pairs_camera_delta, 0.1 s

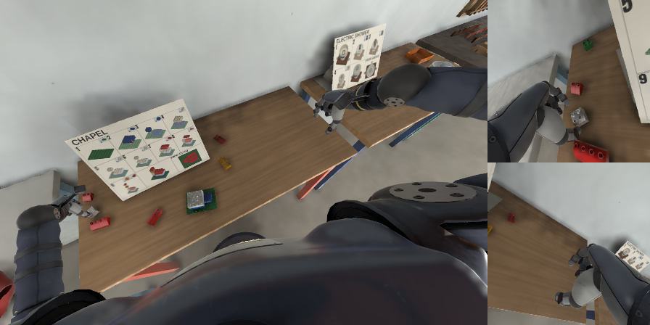R 254 -131 524, -1 50 87, -30 -83 47, 39, tips 15 10 125, 15 84 126, 6 43 74, -10 41 66, -21 39 60. L -635 188 646, -1 50 87, 83 49 -27, 31, tips 15 -15 124, 15 -78 125, 7 -43 74, -9 -40 66, -22 -39 59. Base. Head -17 60. Camera 706, 0 -50 -87

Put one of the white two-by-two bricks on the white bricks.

R: position x=+0 y=+0 z=+0 grip=-1 thumb thumb_x=+0 thumb_y=+0 thumb_z=+0 index index_x=+0 index_y=+0 index_z=+0 middle middle_x=+0 middle_y=+0 middle_z=+0 ring ring_x=+0 ring_y=+0 ring_z=+0 little little_x=+0 little_y=+0 little_z=+0 | L: position x=-2 y=+8 z=+15 rotation rx=+0.0 ry=-0.1 rz=+0.0 grip=+1 thumb thumb_x=+0 thumb_y=+0 thumb_z=+0 index index_x=+0 index_y=+1 index_z=+0 middle middle_x=+0 middle_y=+0 middle_z=-1 ring ring_x=+0 ring_y=+0 ring_z=+0 little little_x=+0 little_y=+0 little_z=+0 | base forward=+0 left=+0 turn_left=+0.0 | head pan=+0.1 tilt=+0.0
